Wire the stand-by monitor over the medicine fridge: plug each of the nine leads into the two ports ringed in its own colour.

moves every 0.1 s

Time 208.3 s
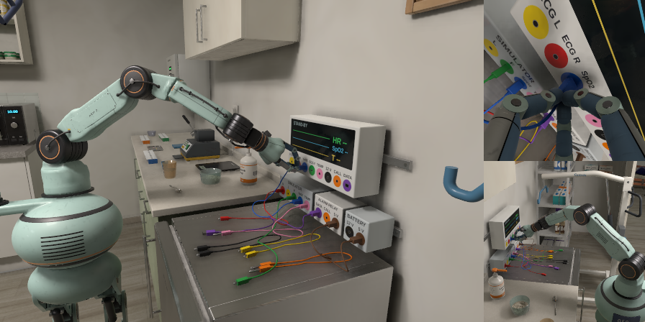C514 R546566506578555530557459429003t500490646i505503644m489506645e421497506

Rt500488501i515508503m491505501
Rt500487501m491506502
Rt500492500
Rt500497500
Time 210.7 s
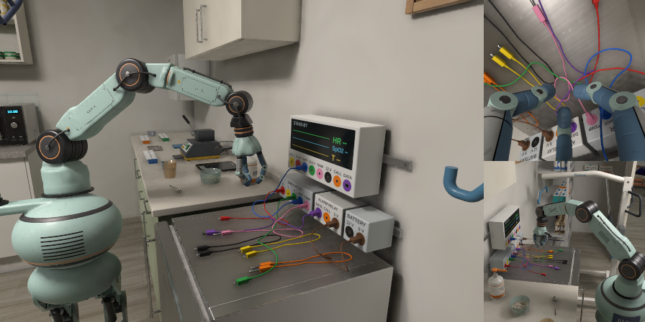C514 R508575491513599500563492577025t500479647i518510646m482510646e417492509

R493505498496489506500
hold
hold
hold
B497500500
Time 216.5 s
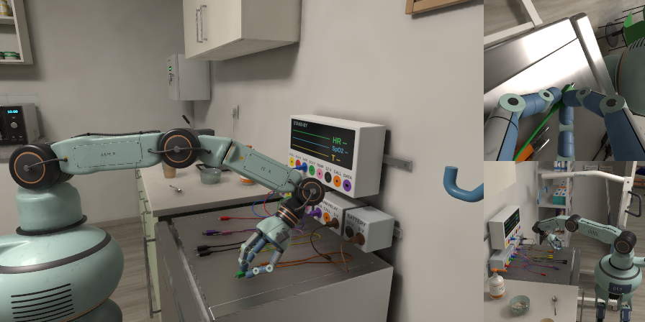C514 R503610421435569467430464562007t500487646i506503642m489509646e462539449

R500490500i503502502m502494498
hold
hold
hold
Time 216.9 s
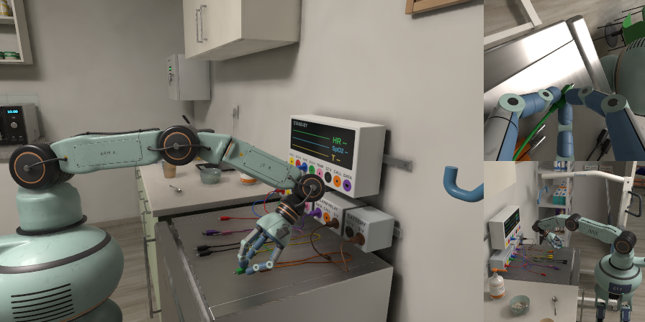C514 R503608421435569467430464562010t500487646i509505644m488508646e462537449

R500486500497504495500
R501473502494510489500
R504469510492516482500t500504498i499499500
R508473518490521478500i500499500
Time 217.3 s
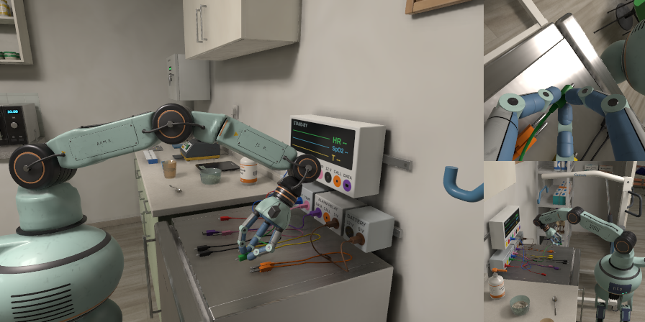C514 R505598424444578470437484576009t500487646i509505644m488508646e459523450

R510477523490525476500i499500500
R511481524491526477500i500501500
R511483525493526478500i500500499
R510485524495526480500m502495498
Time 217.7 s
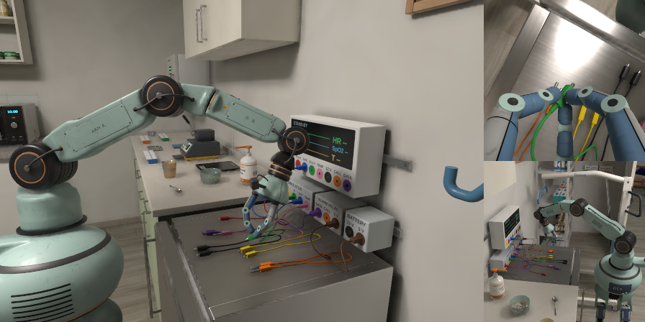C514 R509591434461589477466509594009t500487646i508505644m488508646e452507454

R509488520497522484500i501500500
R508491516498517487500
R508491517499519486500
R509489521500524484500
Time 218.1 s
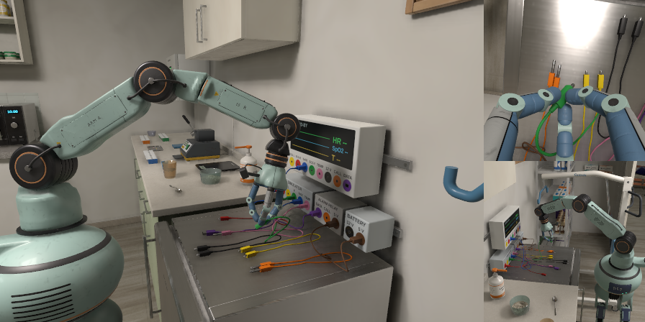C514 R513587442476596483500517598010t500487646i509505644m487508646e447498457

R510487524501528483500
R511487526503530482500
R511486526504531482500
R511486525506531484500i499500500m504494497
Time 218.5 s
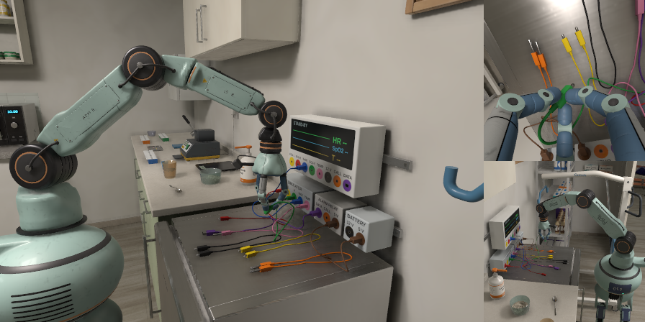C514 R518581454496600493546508588010t500487646i509505644m487508646e439489460

R511487526508531484500m503495498
R511487526509531485500m504494497
R511487526511531486500t500505498i498499499m505493497
R511487526513531486500t500504498i500499500m504494498
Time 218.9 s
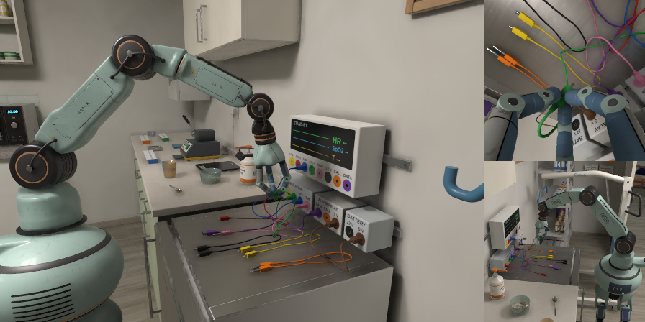C514 R524575465518598502581484557009t500487646i508505644m487508646e432482463

R510488524513529488500
R509489522514527490500t500505498i499499500m505494497
R508491519513522491500t500504498i500501500m504494497
R507492516511518493500i501501500m503495497
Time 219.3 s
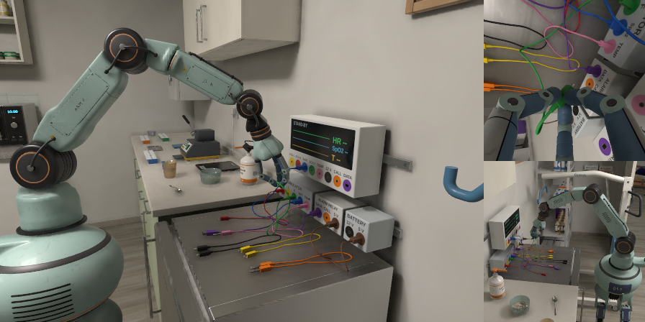C514 R529570476537592511592462512009t500487646i507504644m487508646e427478466

R508492518513519493500
R510490522518523492500
R511489524521526491500t500503499
R513490525523526491500m504494497
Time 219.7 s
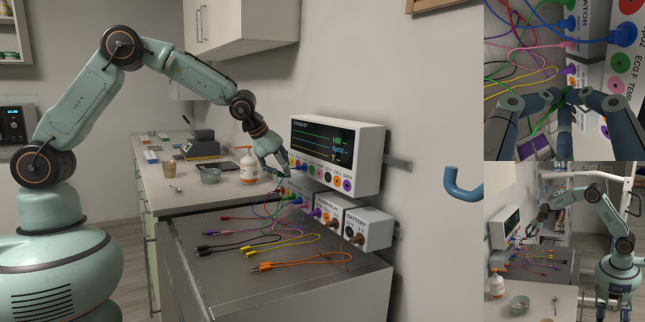C514 R534566486553583518583454468010t500487646i509505644m487508646e423476468

R514491525523523492500t500504498i498499499m506493497
R516493523523520492500t500506497i497498498m507493496
R518499518518515493500t500507497i496498498m508493496
R520504511513509494500t500508496i496497498m509492495
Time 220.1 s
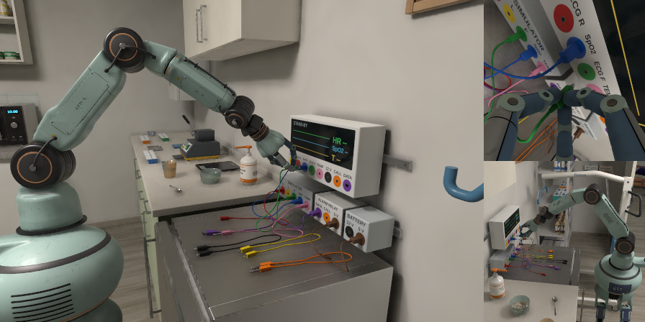C514 R541564494567570524564461434007t500487646i506504642m488508646e424477471

R519507506508504495500t500509496i496498498m510491494
R517507502504502497500
R510504501t500507497i500500501m507491495
R503501500t500505498i502501502m505492496
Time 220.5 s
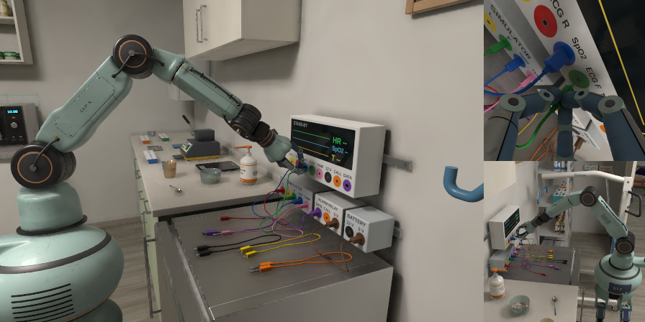C514 R547566495570566526561463430005t500488646i504503642m488508646e429481471

hold
Ri501501500
Rt500503498i504502501m502495498
hold
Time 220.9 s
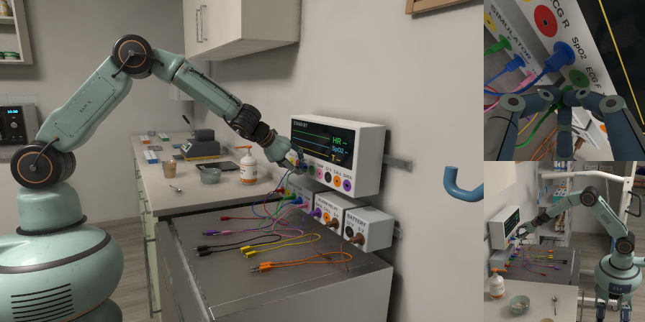C514 R547566495570566526561463430008t500487646i507504643m487508646e429481471

hold
R503500501
R506500502
R506500503
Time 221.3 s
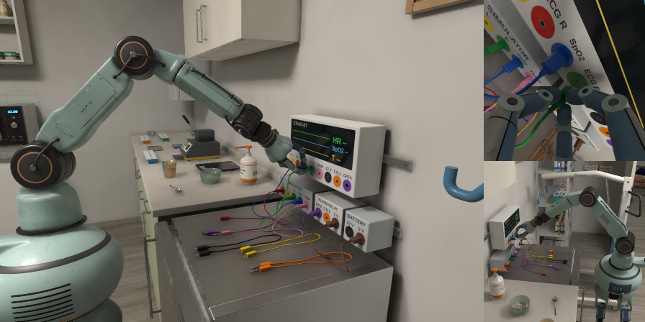C514 R549566496570566526561462430010t500487646i509505644m486508646e430482471

R506500502
R505501501
R504502500
R503502500
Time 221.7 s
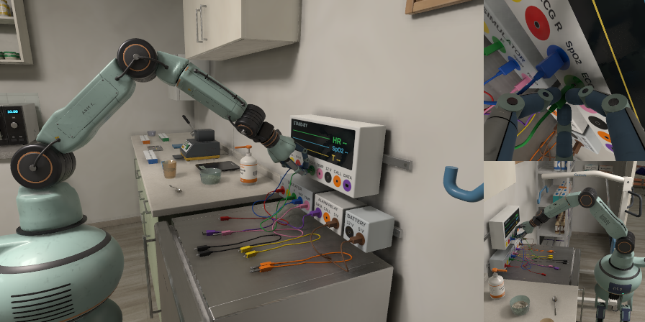C514 R551567496570566526561462430010t500487646i509505644m486508646e431483471

R503501500
hold
R501499501
Rt500503499m505496497
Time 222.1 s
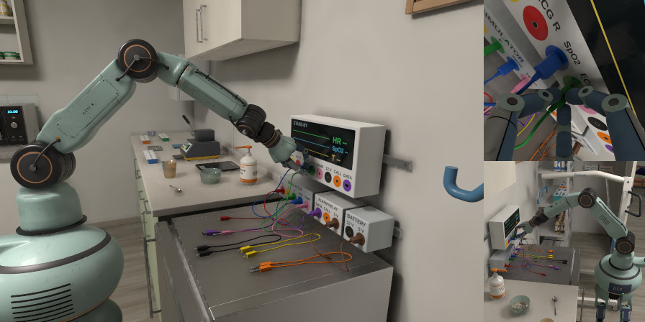C514 R551566496570566526561463430010t500487646i509505644m486507646e432484471

R501500501t500504499i499500500
Rt500505498i498499499m507495496
Rt500506497i497498498m508495496
Rt500507497i496498498m509494495
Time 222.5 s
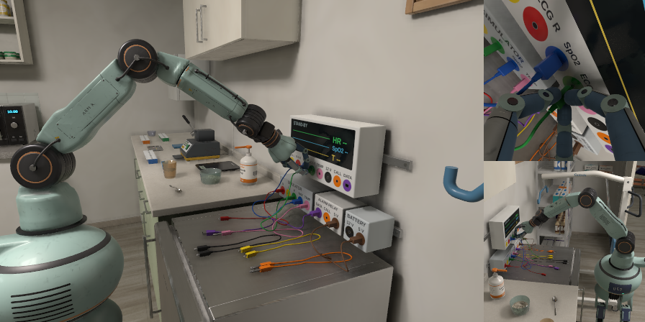C514 R551566496570566526561463430008t500487646i507504643m487508646e432484471

Rt500507497i496498498m510493495
Rt500508496i496498498m511491494
Ri497498498
R501500501501500498500t500509496i497498498m511490493
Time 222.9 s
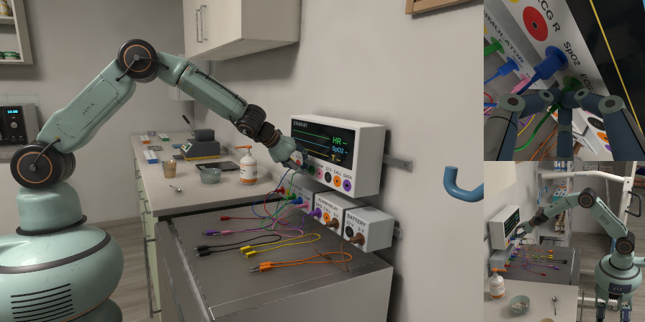C514 R551566496570566526561463430005t500488645i504502641m488508646e432484471

R501500501501500496500
R501501501501500495500i498499499
R501501500502500495500
hold
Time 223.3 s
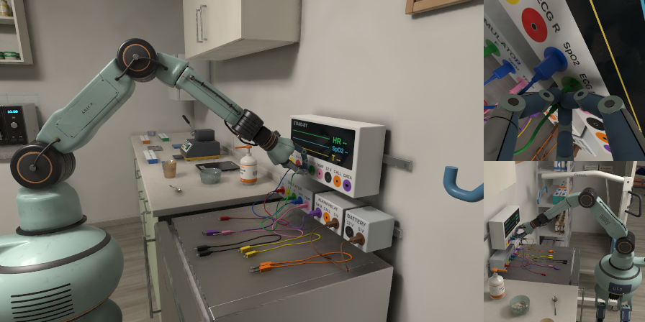C514 R551567496575561528558460429004t500488646i503502641m488508646e431483471

hold
R501500500
R502500499
R502500500
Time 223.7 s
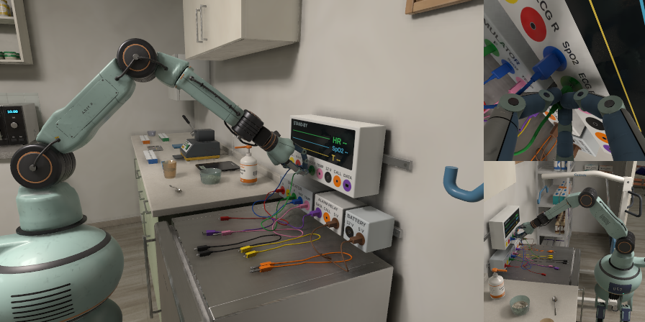C514 R551567496575561528558460429004t500488646i503502641m488508646e431483471

R501500501
R501500502
R501500503
R502500502
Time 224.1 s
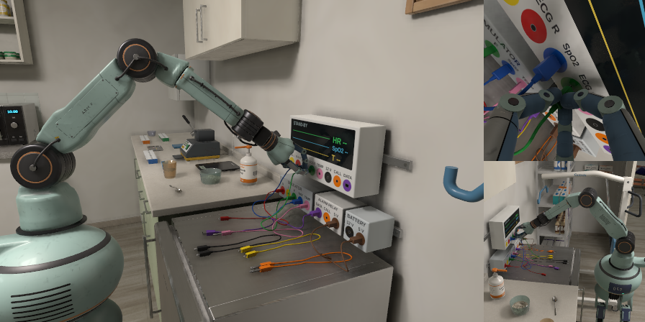C514 R551567497575561528558460429004t500488646i503502641m488508646e431483471

R503500500
hold
R503501500
hold
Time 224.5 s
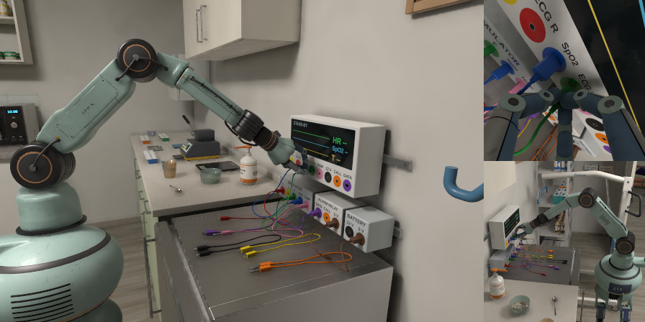C514 R552567496575561528558460429004t500488646i503502640m488508646e432484471

R503500501
R504500502
Rm510489493
hold
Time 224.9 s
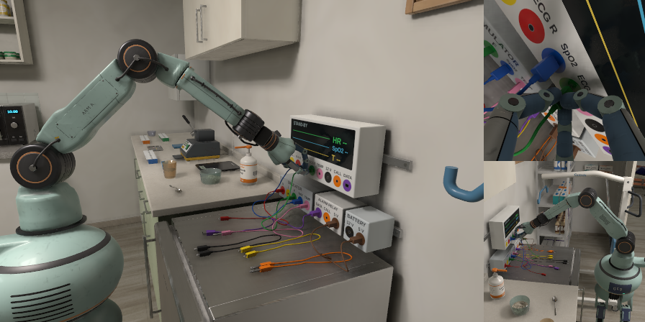C514 R552566497575561528558460429004t500488646i503502640m488508646e432484471

hold
hold
R501500501t500512493i495498497m514487490
R500500500t500510495i496498498m512490493
R500500500t500503498i499499499m504496498
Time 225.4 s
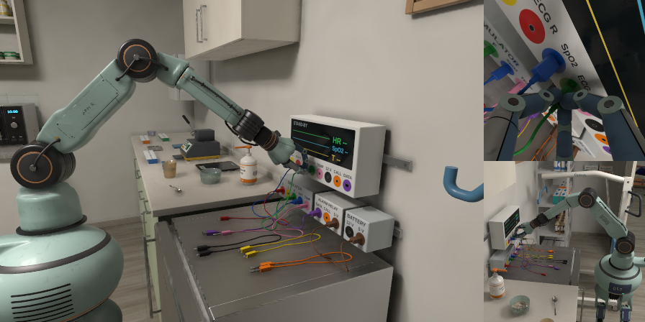C514 R552566497575561528558460429004t500488646i502502640m488507646e432483471

Rt500499500i501500500m499500500
Rt500496500i503502500m497501500
Rt500496500i504502501m496502500
Ri504502501
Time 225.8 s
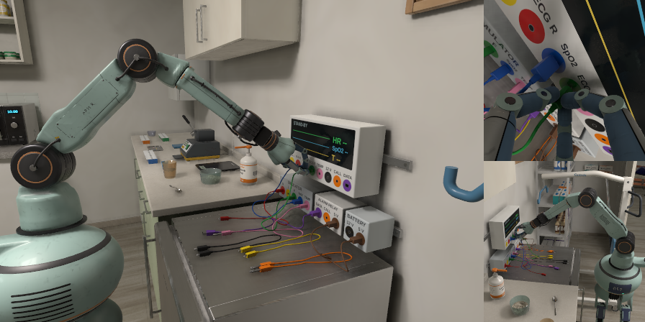C514 R552566497575560528558460429009t500484646i504503640m485509646e432483471

hold
Rt500498500i506503503m500499500
Ri508504504m500499500
R498501500501499498500t500498501i508505505
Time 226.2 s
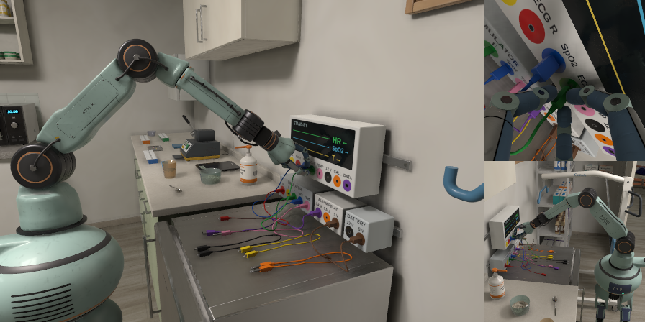C514 R552566497575560528558460429017t500482646i511506644m484509646e432483471

R497502500502499495500i506504504m500500501
R496503499502500494500
R496503498502500493500i502501501
R495504497504499491500
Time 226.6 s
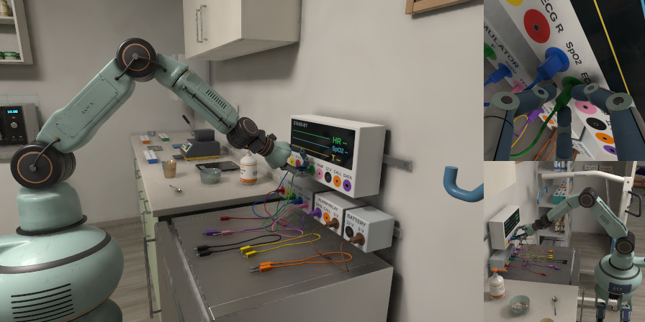C514 R550568496580552531555457428022t500481647i516509647m483509647e431483471

R494505496505499489500
R492507495506500486500
R491507495506500485500
R494504496503500490500
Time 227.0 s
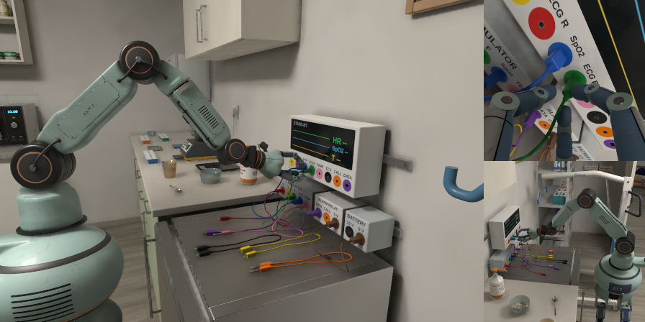C514 R547570494588533534547453425022t500481647i516509647m484509647e433485471

R498502498501500496500i501500500
hold
Rt500505500i496498500m505497500
hold
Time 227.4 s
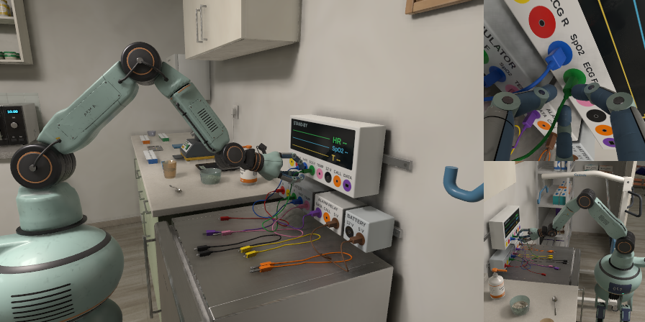C514 R547570494588531535546453425019t500483647i515509647m485508647e434485471

Rt500506500i495498500m506497500
Rt500506500i495497500m505497499
Rt500502499i498499499
Rt500507497i492495496m509495495
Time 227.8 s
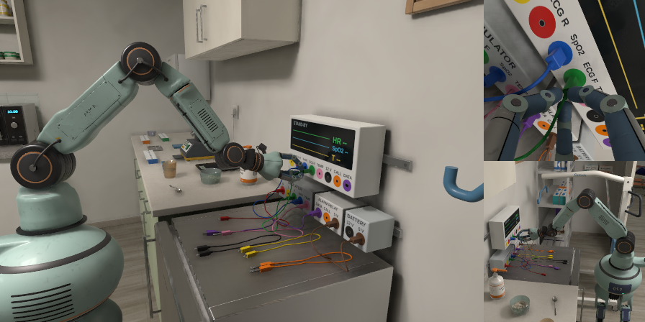C514 R547570494588531535546453425008t500489647i511506647m490505647e434485471

Rt500511494i485491491m515491491
R501498500t500514492i482489488m518490487
R501495500t500508496i490494494m511494493
R503496501t500503499i496498498m506497497
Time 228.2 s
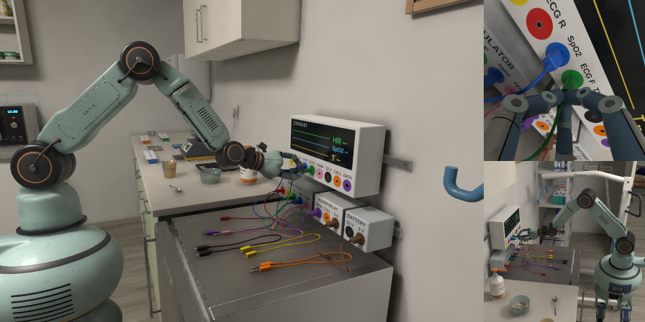C514 R547568494588531535546453425001t500491645i507504645m493504645e433485471

R505499502
R506500503i495497498
R508500503t500505498i494496497m508496496
R509500504t500506497i493496496m509495495
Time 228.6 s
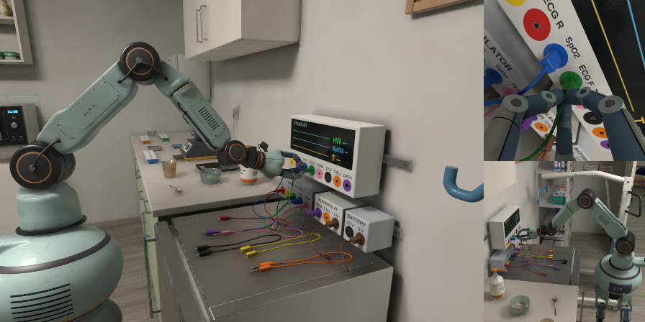C514 R548568495588532535546453425001t500491645i507504645m493504645e434486471

R509500504i492495495m510495494
Rt500507497i491495495m511494494
Rt500508496i490494494m512494493
Rt500509496i489494494m513493493
Rt500510495i488493493m514492492
Rt500511495i487492492m515492491
Rt500511494i486492491m516491490
R508500504t500512494i485491490m517491489
R510500505t500513493i484491489m518490488
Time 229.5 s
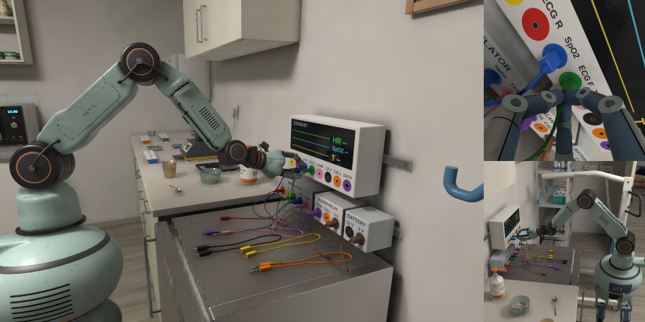C514 R548568495588532535546453425001t500491645i507504644m493504645e434486471

R512500505t500514493i483490489m519490488
Rt500514492i483490488m520489487
R512501506t500515492i482489487m521489486
Rt500516491i481489486m521488485
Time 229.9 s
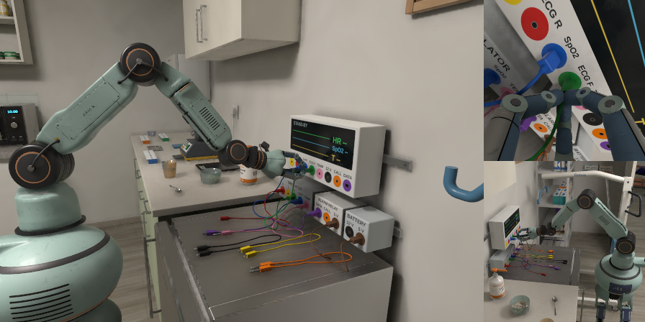C514 R549568495588532534546453425000t500491645i507504644m493504645e435486471

Rt500517491i480488486m522488484
Rt500517490i479488485m523487483
Rt500518490i478487484m524487482
hold
R514501507
R516501507
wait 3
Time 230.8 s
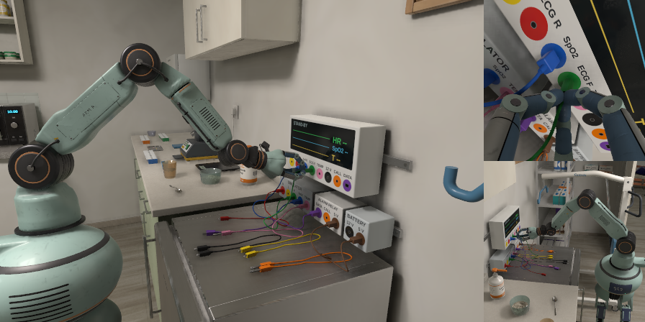C514 R549568494588532534546453425000t500491645i506503644m492503645e435487471

R511501506
R507501504
R504500502
R501500501i479488484
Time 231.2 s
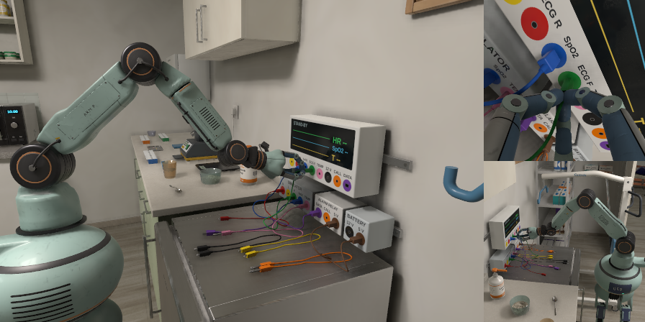C514 R549568494588531535546453425000t500491645i506503644m493503645e434486471

R501500501t500512493i486492490m516492489
Rt500499498i500500498m502500497
Rt500489501i511506502m491507501
Rt500488502i513508503m489508502
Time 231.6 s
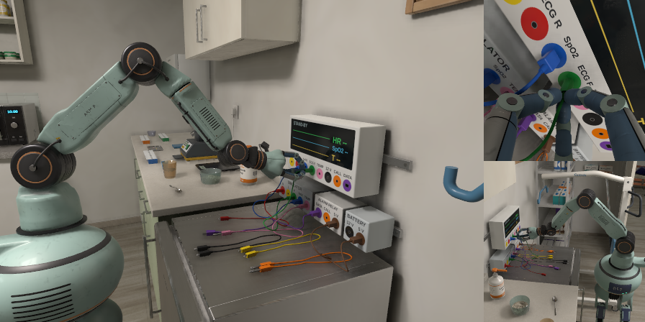C514 R549568494588531535546453425004t500488645i508504644m491504644e434486471

Rt500489502i514508504m488509503
Rt500496501i506504502m494504502
Ri501501500
R499499500m501499500
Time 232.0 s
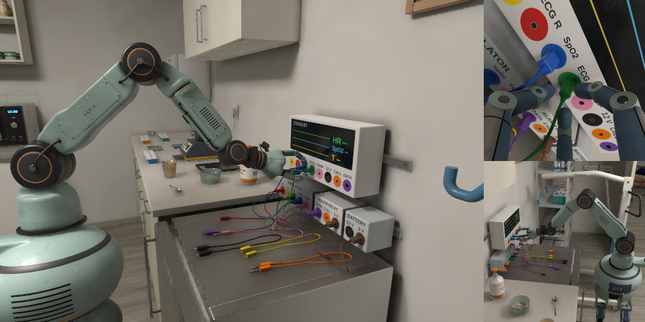C514 R549568495588531535546453425028t500478647i519511647m481511647e434486471

R496492498
R492484496499500501500
R483480493495499503500
R475481489490497504500
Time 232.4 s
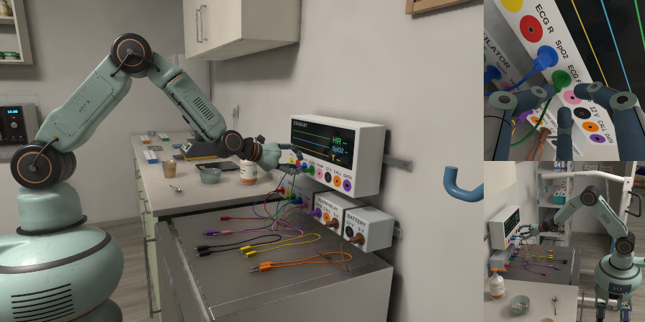C514 R543562492587535534548450428027t500479647i519511646m482511647e429480469

R475490483481493505500
R480501479473489506500
R487507478471487506500
R492508480473486506500
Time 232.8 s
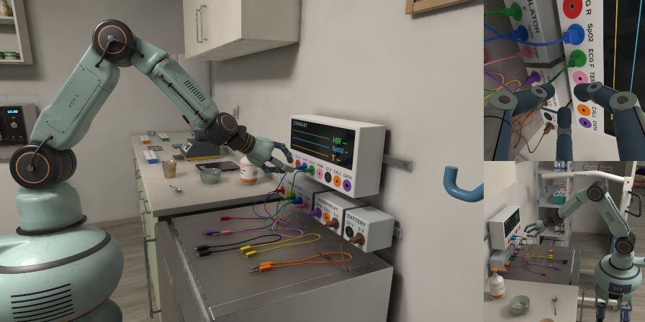C514 R535562483578554531563433460027t500479647i519511646m482510647e420473466

R494508483477487505500
R494509485480488504500
R495509486481487504500
R496509487482487505500
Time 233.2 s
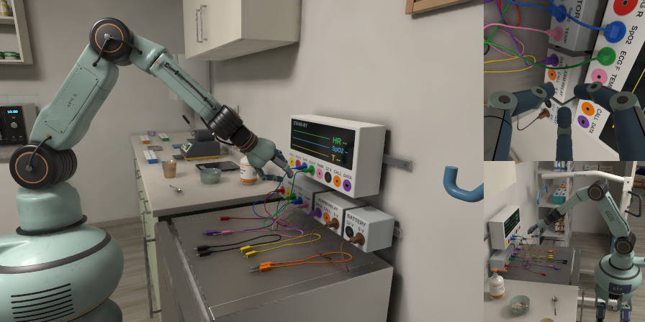C514 R532566477568568527571430494027t500479647i519511646m482510647e420472463

R496508488484488505500
R496509488484487504500
R496510486482483505500
R495511483481480507500
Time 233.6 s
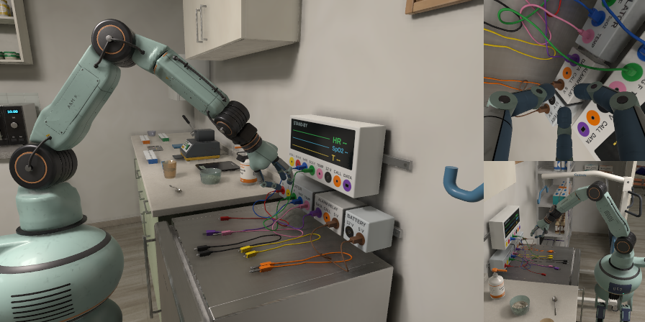C514 R531570472559577523574436523027t500479647i519511646m482510647e422474462

R494513480479477508500
R494514478478475509500
R494514477479472510500
R494515478481472510500
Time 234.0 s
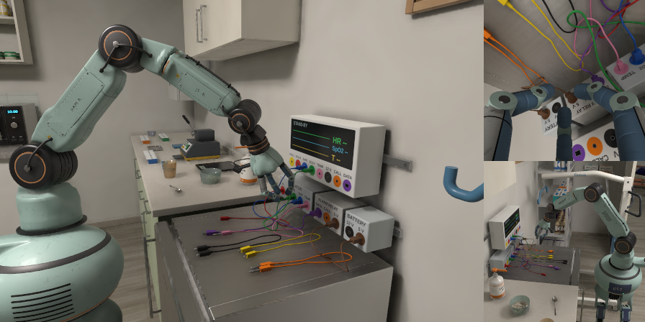C514 R527577461538591516560463571027t500479647i519511646m482510647e427477459

R495515478482471511500
R495514478484471512500
R495515478486470513500
R495515479488471513500
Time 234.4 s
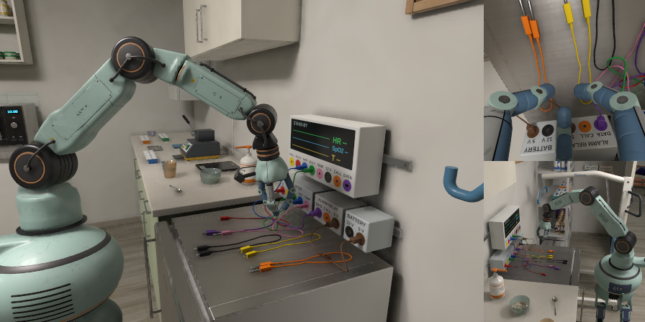C514 R525583452515599506524490596027t500479647i519511646m482510647e436484456

R495513481491474512500
R495511483493477511500
R496510485495479510500
R497511486496479511500
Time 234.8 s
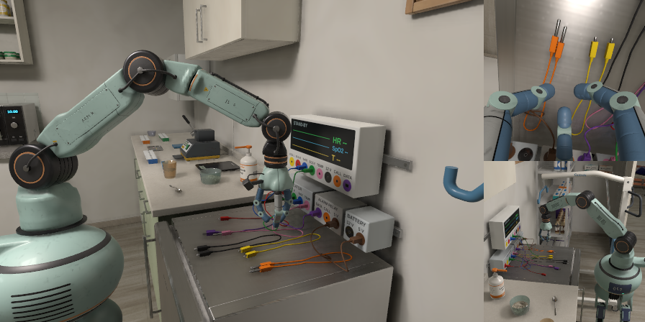C514 R522588444498600499490501599027t500479647i519511646m482510647e443492453

R496514483497476513500
R495517480497472516500
R495519480498470518500
R495521481500471518500
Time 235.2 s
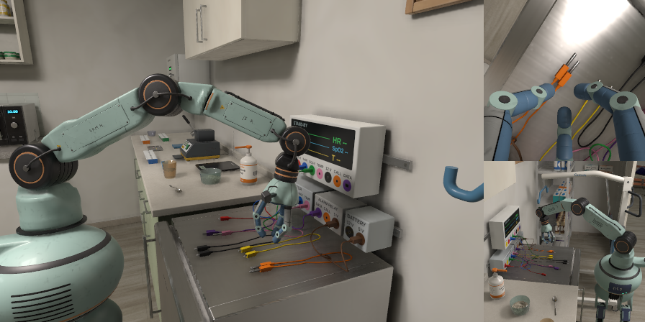C514 R519595435476597491450496586027t500479647i519511646m482510647e452506450

R496525484502474516500
R497528488503477515500
R498528495502483512500
R499525499501489508500
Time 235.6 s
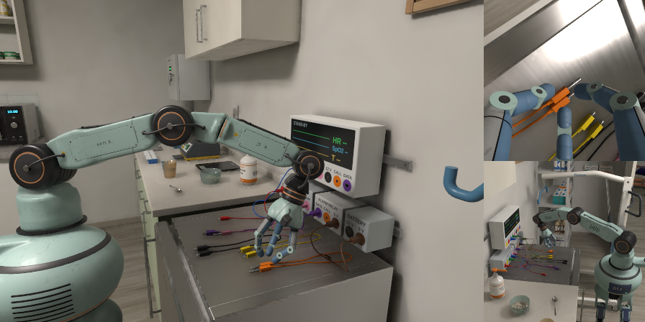C514 R518607431460591484428480567027t500479647i518511646m482510647e459524448

R500515501501494504500
R500505500
hold
hold
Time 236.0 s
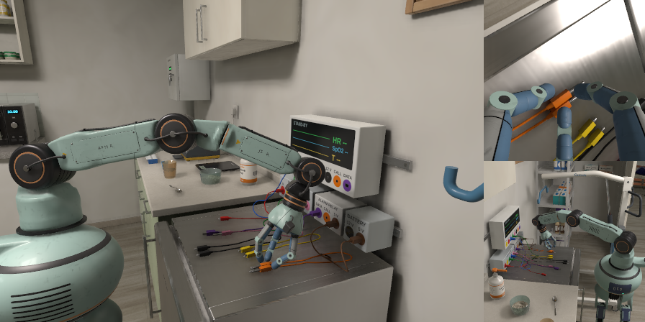C514 R518609431459590484427478564027t500479647i518511646m482510647e461529448

hold
R491500499502499496500
R481501498504498492500
R482504498503499492500
